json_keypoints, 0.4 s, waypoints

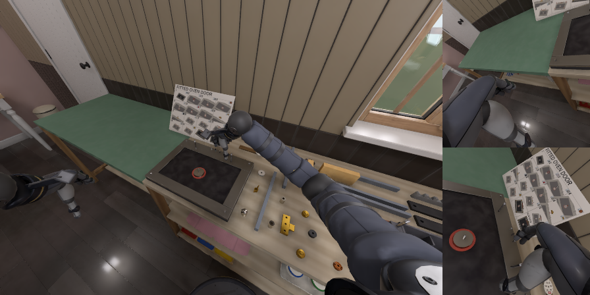R 591 -98 163, 0 0 -100, 98 22 0, 77, tips 15 0 124, 24 93 126, 6 93 125, -10 40 66, -22 39 59. L 440 360 185, 0 0 -100, -99 -15 0, 96, tips 15 12 123, 21 -106 124, 4 -106 125, -13 -107 122, -28 -104 102. Base. Head -10 42. Camera 132 -15 600, 73 -13 -67, -18 -98 0
{"right": {"points": [591.8, -98.4, 283.2, 543.7, -109.2, 163.4, 638.8, -87.6, 163.0], "thumb": [15.4, 0.3, 124.5], "index": [23.7, 92.6, 125.7], "middle": [6.2, 92.9, 125.3], "ring": [-10.1, 40.3, 65.7], "little": [-21.5, 38.9, 59.4]}, "left": {"points": [439.9, 360.2, 304.8, 382.9, 351.6, 184.6, 497.6, 369.3, 185.0], "thumb": [15.1, 12.0, 123.1], "index": [21.1, -105.7, 124.2], "middle": [4.0, -106.2, 125.3], "ring": [-12.5, -106.9, 121.5], "little": [-28.1, -104.4, 102.2]}, "base": [0.0, 0.0, 0.000], "head": [-0.178, 0.735]}

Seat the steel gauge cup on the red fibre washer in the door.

{"right": {"points": [587.1, -245.8, 298.2, 538.5, -256.6, 178.6, 633.8, -235.0, 177.8], "thumb": [15.5, 0.1, 124.5], "index": [23.6, 92.7, 125.6], "middle": [6.3, 93.2, 125.3], "ring": [-10.1, 40.4, 65.7], "little": [-20.7, 39.5, 59.6]}, "left": {"points": [439.9, 360.2, 304.7, 382.9, 351.7, 184.5, 497.5, 369.4, 185.0]}, "base": [-0.2, 0.0, 0.000]}
